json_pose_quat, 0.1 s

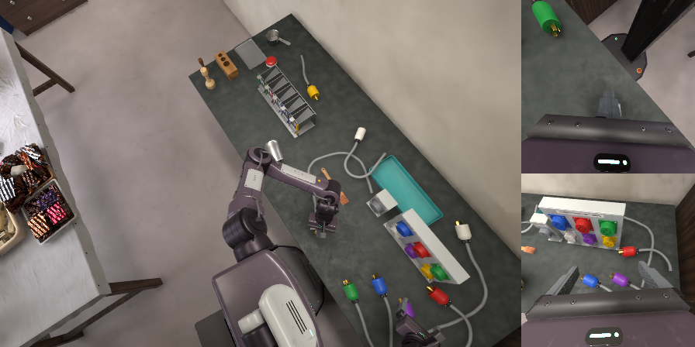R 442 -245 280, 63 23 -75, 34 -94 0, 110. L 296 148 115, -27 -31 -91, -76 65 1, 0. Base. Camera 170 75 1393, 2 33 -94, 89 -44 -13
{"right": {"position": [0.442, -0.245, 0.280], "rotation": [0.061, -0.920, -0.162, -0.351], "gripper": 0.110}, "left": {"position": [0.296, 0.148, 0.115], "rotation": [0.193, 0.409, -0.888, 0.083], "gripper": 0.000}, "base": [0.000, 0.000, 0.000]}

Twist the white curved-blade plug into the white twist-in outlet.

{"right": {"position": [0.442, -0.246, 0.280]}, "left": {"gripper": 0.040}}
